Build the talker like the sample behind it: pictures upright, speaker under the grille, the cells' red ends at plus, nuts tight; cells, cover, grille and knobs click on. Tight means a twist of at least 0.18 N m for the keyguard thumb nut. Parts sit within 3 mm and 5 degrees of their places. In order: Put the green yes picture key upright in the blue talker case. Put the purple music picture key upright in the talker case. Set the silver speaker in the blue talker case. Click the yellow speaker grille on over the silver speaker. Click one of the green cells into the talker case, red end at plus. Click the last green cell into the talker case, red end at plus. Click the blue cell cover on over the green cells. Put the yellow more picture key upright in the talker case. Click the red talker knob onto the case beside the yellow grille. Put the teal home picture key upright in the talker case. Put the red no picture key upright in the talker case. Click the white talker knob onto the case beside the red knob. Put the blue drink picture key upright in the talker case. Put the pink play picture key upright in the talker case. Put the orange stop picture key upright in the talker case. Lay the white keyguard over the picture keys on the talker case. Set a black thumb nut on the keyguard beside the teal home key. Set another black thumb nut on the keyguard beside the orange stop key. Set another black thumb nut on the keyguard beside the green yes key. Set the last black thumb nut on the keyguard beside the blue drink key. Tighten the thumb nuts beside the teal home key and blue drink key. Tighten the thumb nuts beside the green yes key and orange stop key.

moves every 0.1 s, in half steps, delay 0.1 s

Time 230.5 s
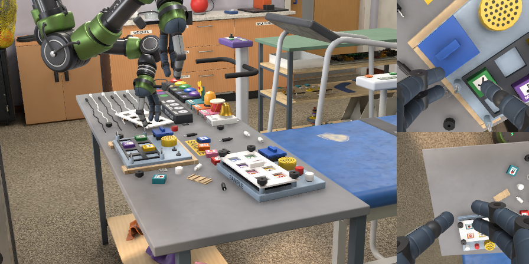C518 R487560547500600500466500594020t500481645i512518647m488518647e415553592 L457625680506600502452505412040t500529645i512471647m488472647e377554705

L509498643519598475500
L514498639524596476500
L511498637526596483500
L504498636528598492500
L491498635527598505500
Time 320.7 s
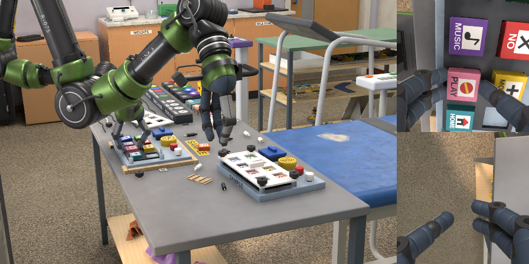C518 R510579486500600500465500594020t500481645i512518647m488518647e438572530 L445637641498600499595502530031t500525645i512476646m488476647e345569652

L497500500t500496499i500504499m500504499
Lt500499500i500501500m500501500
L499498502t500501500i500499500m500499500
L499494502t500503500i500497500m500497500
R497498500 L497476503t500503500i500497500m500497500
L495458512500494503500
L482460545499480504500m500498500
L466472582498464506500i500499500
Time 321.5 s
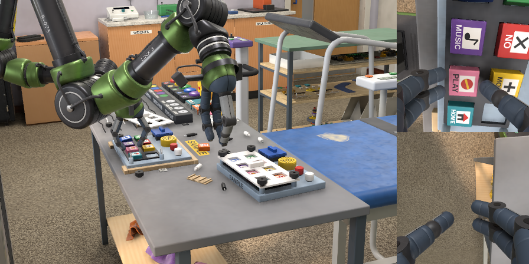C518 R510579486500600500465500594020t500481645i512518647m488518647e438572530 L445633642498600499595502531038t500528645i512473647m488473647e345569651

L459488599498458506500t500501501
L460494595499460504500
L467498575499470504500t500501500
L477500554499478502500
L487500531
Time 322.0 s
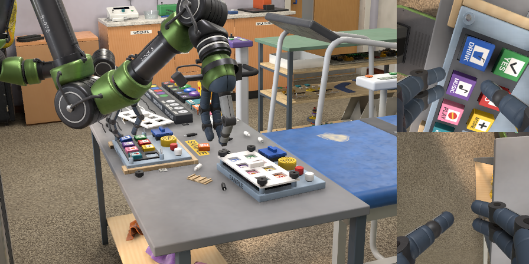C518 R509579486500600500465500594020t500481645i512518647m488518647e438572530 L439630659495600496584506553040t500529646i512472647m488472647e342568640

hold
L496500505
hold
hold
L499508502t500504500i500496500m500496500
L497516503502498501500t500505500i500495500m500495500
